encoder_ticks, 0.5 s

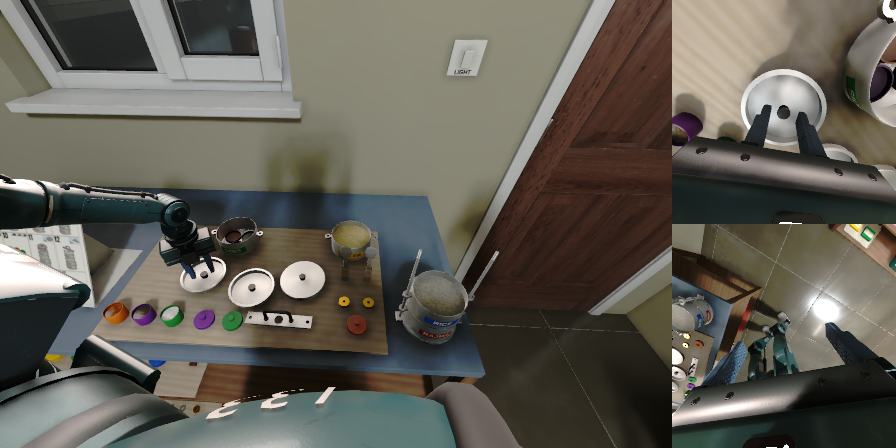R joints 140 92 -110 127 -72 114 -112, 281 -380 380, 0 1 -100, -48 -88 -1, 110. L joints 85 77 -125 82 94 -50 55, 369 531 39, 0 0 -100, 77 -64 0, 36. Torso joints 481. Base. Head 23 43. Camera 106 32 614, 67 29 -68, 39 -92 0
3638,3095,800,3497,1234,3348,778,110,3016,2921,625,2985,3123,1476,2673,36,481,0,0,2048,2309,2537

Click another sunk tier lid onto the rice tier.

3638,3096,800,3497,1234,3348,778,110,2991,2904,624,2966,3134,1501,2668,36,481,0,0,2048,2307,2536
